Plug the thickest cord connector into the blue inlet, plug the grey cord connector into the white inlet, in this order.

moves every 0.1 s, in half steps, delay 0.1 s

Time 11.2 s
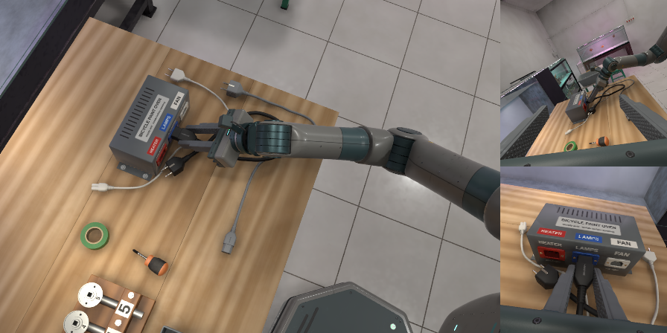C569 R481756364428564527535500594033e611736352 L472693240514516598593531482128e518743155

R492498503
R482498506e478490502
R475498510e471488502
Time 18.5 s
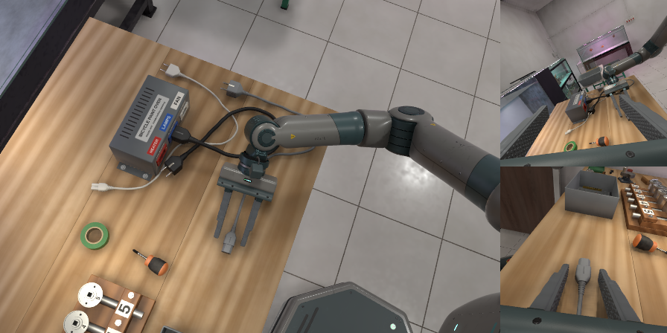C569 R511766303478559422404500528054e611728361 L472693240514516598593531482128e519743155

R503498500500500500460
R502498499500500500490
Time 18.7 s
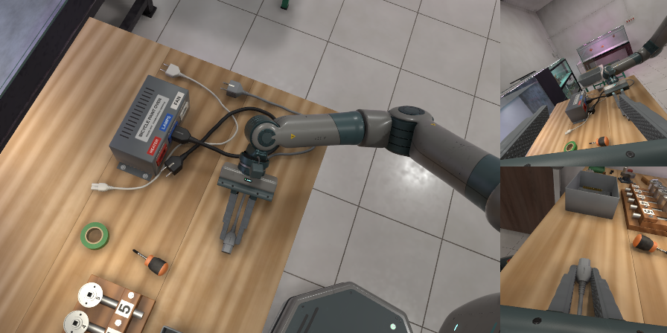C569 R511765303478559422404500528026e611728362 L472693240514516598593531482128e519743155

R502498499500500500490
R502498499500500500490
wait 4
R498472501500502500500
R491446505500504500500
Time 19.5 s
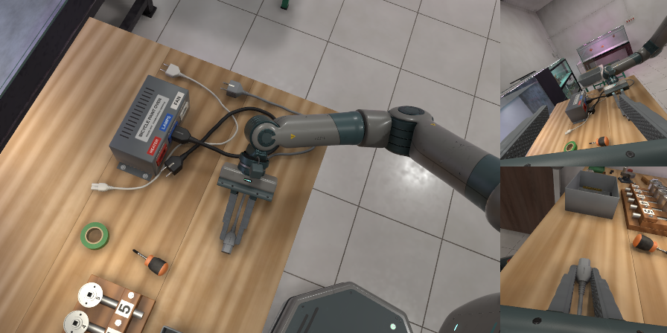C569 R511766303478559422404500528026e611728361 L472693240514516598593531482128e519743155

R469424516501514502500
R445422527500524500500
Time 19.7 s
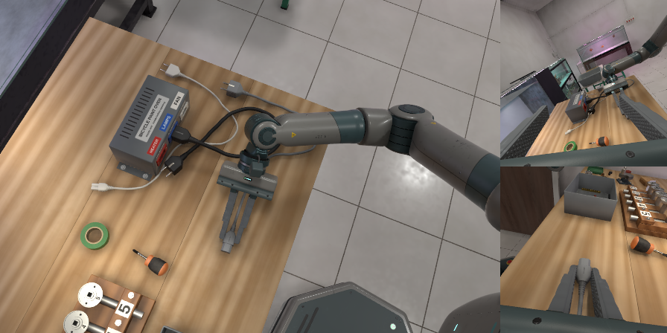C569 R510762303477559423404500529026e610726363 L472693240514516598593531482128e519743155

R424432539500534500500
R410446544498540501500
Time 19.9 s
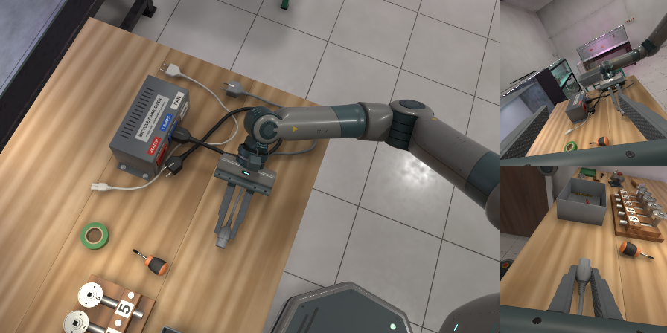C569 R507757304474559424405500533026e609724364 L472693240514516598593531482128e519743155

R408458548498544501500
R414462552500544503500
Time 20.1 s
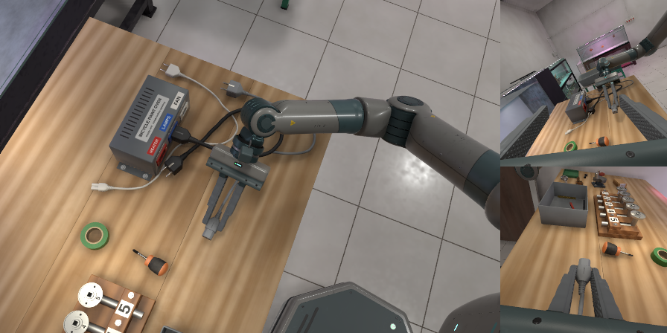C569 R498750309464559428411501545026e606722365 L472693240514516598593531482128e519743155

R423466554501544502500
R436468557501544502500
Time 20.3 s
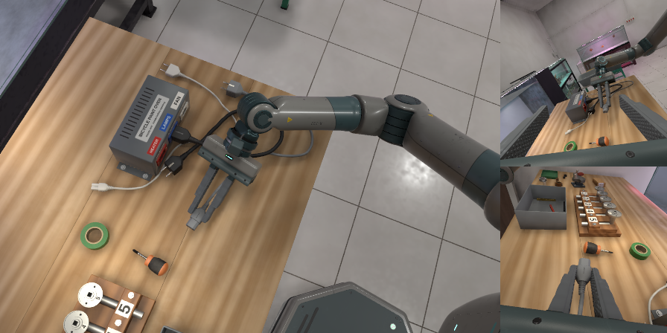C569 R490747314454559433418501557026e605721365 L472693240514516598593531482128e519743155

R450472559500546500500
R463478564500546500500
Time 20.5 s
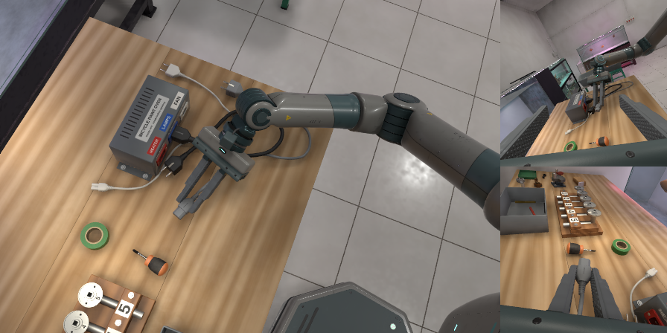C569 R483744319446559440426500567026e604720365 L472693240514516598593531482128e519743155

R477480566500544500500
R490484569501544502500
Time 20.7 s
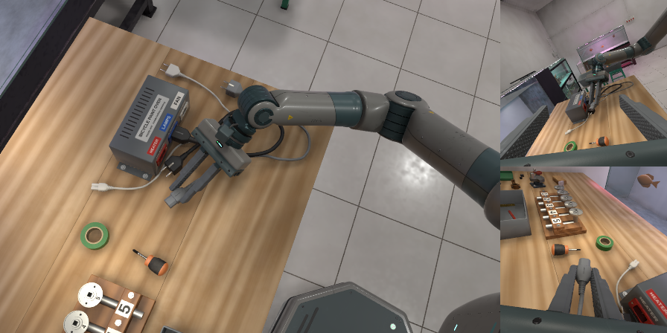C569 R479742324438559448436501577026e605719366 L472693240514516598593531482128e519743155

R499486571501544502500
R507488571501544502500
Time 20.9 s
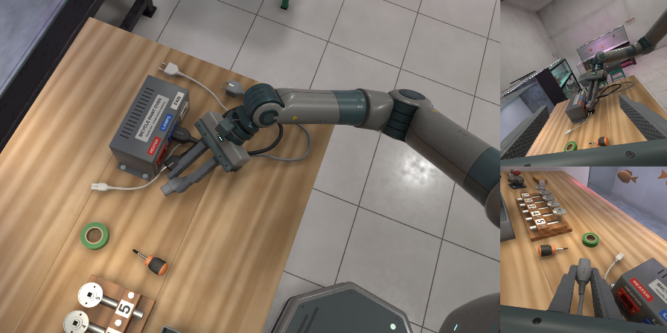C569 R478741330432559457447500585026e607719367 L472693240514516598593531482128e519743155

R512492571500544500500
R518496572500544500500
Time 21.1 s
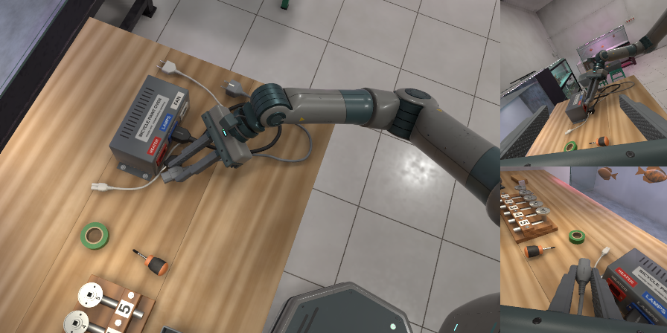C569 R478740337426559467459500591026e610719368 L472693240514516598593531482128e519743155

R523500573500544500500
R529504574500544500500
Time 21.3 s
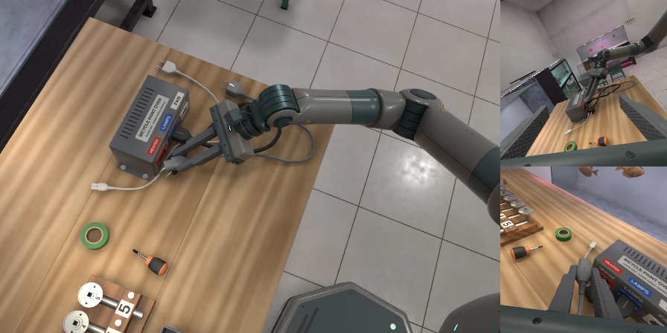C569 R479740343422559477472500596026e614720368 L472693240514516598593531482128e519743155

R535508574500544500500
R538512575500544500500
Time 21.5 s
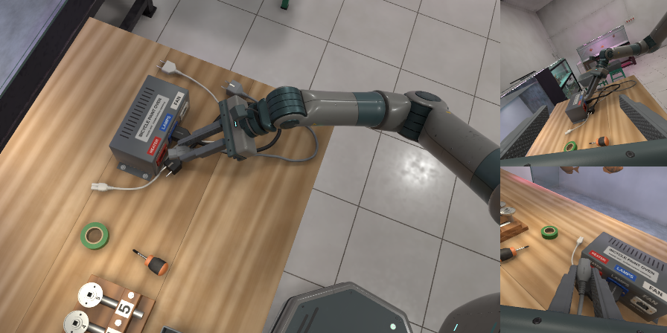C569 R482740350420559487485501599026e617722368 L472693240514516598593531482128e518743155

R542520577503544500500
R542524577503544500500
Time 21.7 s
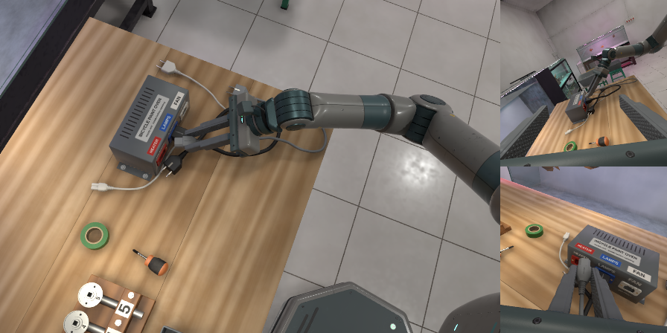C569 R485741356419559498498501600026e621724367 L472693240514516598593531482128e518743155

R541534579501544502500
R537540577500542500500
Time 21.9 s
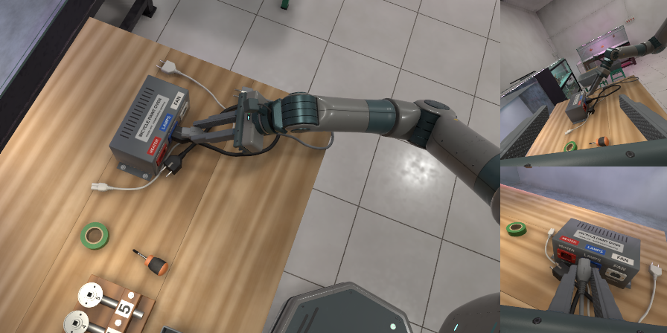C569 R488743363420559509511500599026e624727365 L472693240514516598593531482128e518743155

R521550570500536500500
R502552554500526500500
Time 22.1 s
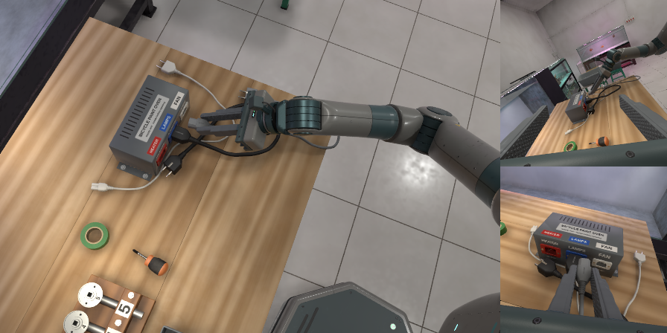C569 R492747370421558519524501597026e627730362 L472693240514516598593531482128e518743155

R483540533
R475524520
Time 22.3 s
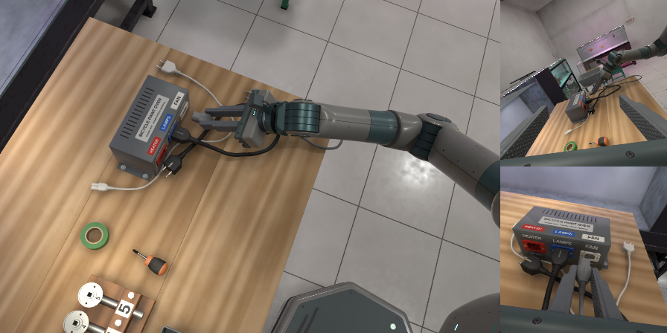C569 R492752376423558526533501595026e627733360 L472693240514516598593531482128e518743155

R480508510
hold
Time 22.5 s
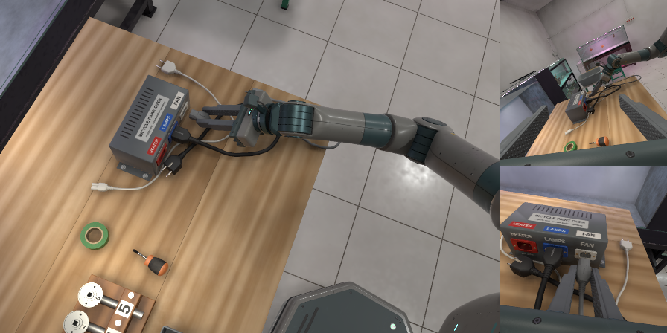C569 R490754378424558528535501594026e624734358 L472693240514516598593531482128e518743155

hold
hold
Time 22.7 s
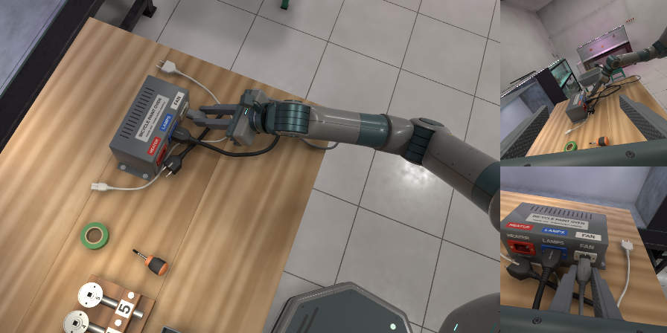C569 R489755379424558528535501594026e623734358 L472693240514516598593531482128e518743155

hold
R496496501502502499500
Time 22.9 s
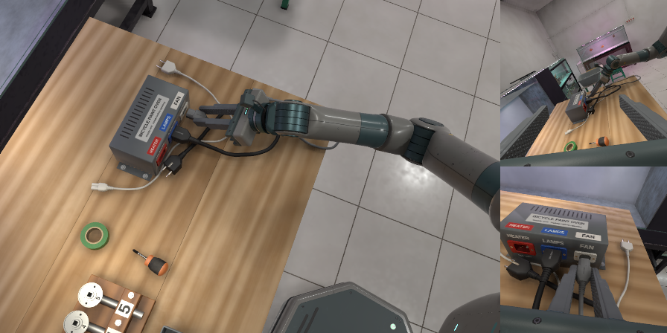C569 R489755379424558528535501594026e623734358 L472693240514516598593531482128e518743155

R491496502
R490496503
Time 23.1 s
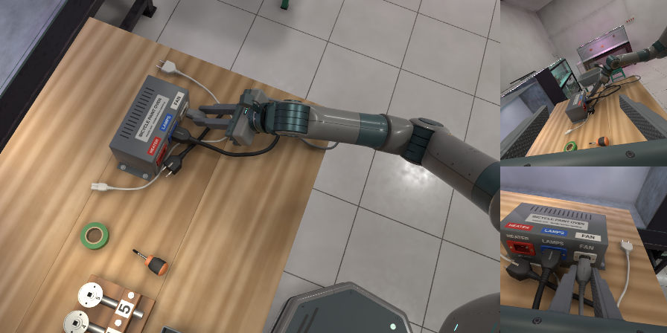C569 R488755379424559528535500594026e623734358 L472693240514516598593531482128e518743155

R492500503
R494500502
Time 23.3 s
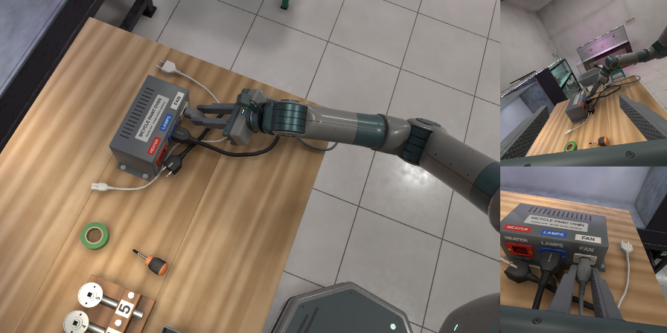C569 R487755379424559529536500593026e621734358 L472693240514516598593531482128e518743155

R496500501
R494498502
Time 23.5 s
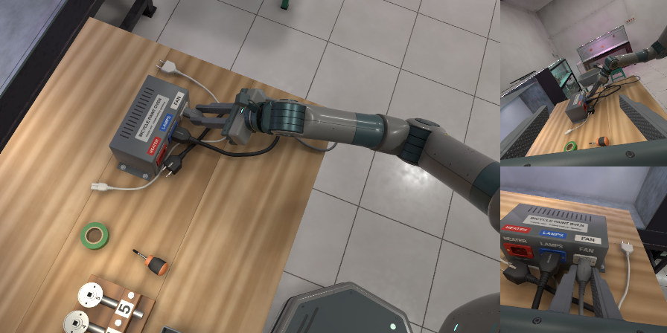C569 R486755379424559529535500594026e621734358 L472693240514516598593531482128e518743155

R494496502
hold
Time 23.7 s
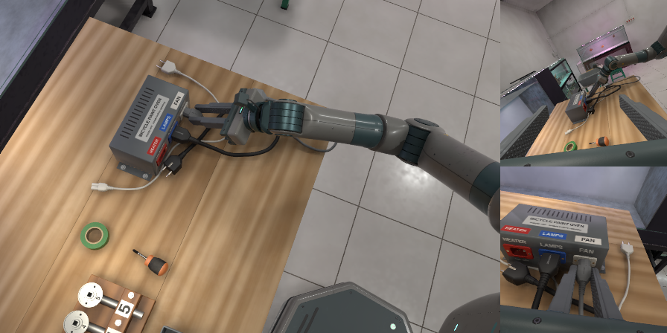C569 R486755380424559529535500594026e620734358 L472693240514516598593531482128e518743155

hold
R498498501
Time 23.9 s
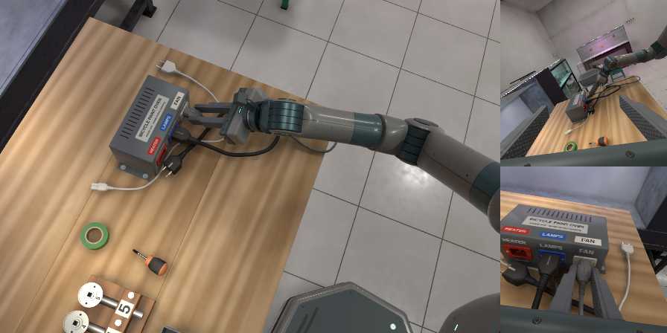C569 R486755380425559529535500593026e620734358 L472693240514516598593531482128e518743155

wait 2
R488498504
R478498507
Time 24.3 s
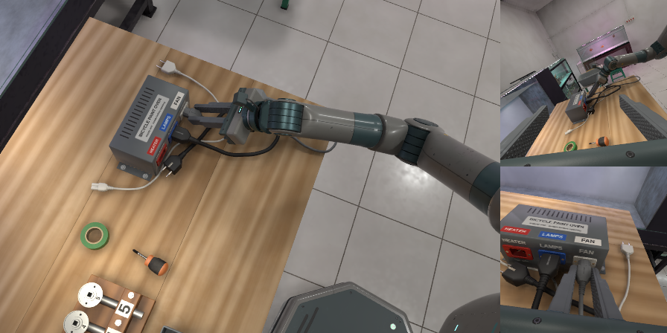C569 R486755380424559529535500594026e620734358 L472693240514516598593531482128e518743155

R470496510
R469498512
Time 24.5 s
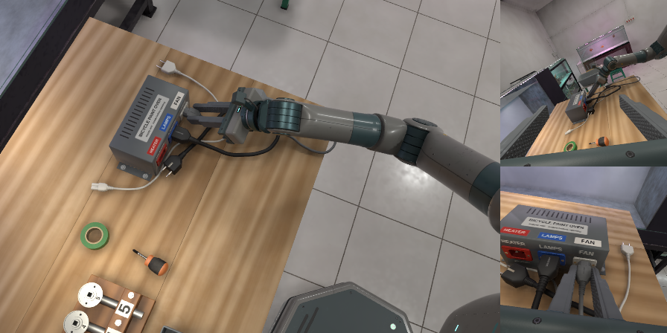C569 R484755380425559529535500593026e618734358 L473693240514516598593531482128e518743155

R471498512
hold
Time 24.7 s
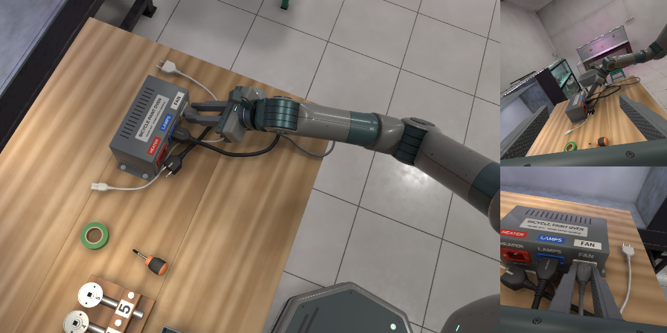C569 R483755381425560529535500593026e616733358 L473692240514516598593531482128e518743155

hold
R482498506
